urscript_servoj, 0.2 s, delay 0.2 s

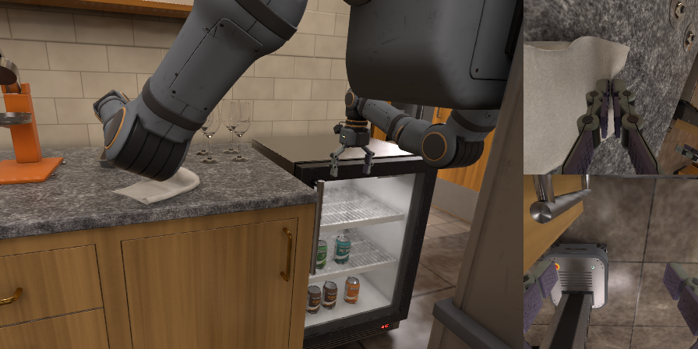R joints 23 0 85 0 -108 0, 532 -216 875, 0 0 -100, 0 -100 0, 106. L joints 22 30 72 64 -71 23, 625 314 914, 48 -50 -72, 39 -61 69, 3. Torso joints 776. Camera -249 369 1159, 89 -34 -30, -34 -94 3
servoj([0.3984, 0.0003, 1.4807, 0.0004, -1.8786, 0.0001]) # right
rq_move(0) # right
servoj([0.3827, 0.5205, 1.2630, 1.1257, -1.2447, 0.3959]) # left
rq_move(248) # left
set_torso([0.776])

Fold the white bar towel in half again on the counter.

servoj([0.3990, -0.0009, 1.4790, -0.0019, -1.8771, -0.0005]) # right
servoj([0.2442, 0.6869, 1.1041, 1.7722, -1.1203, 0.0191]) # left
rq_move(255) # left
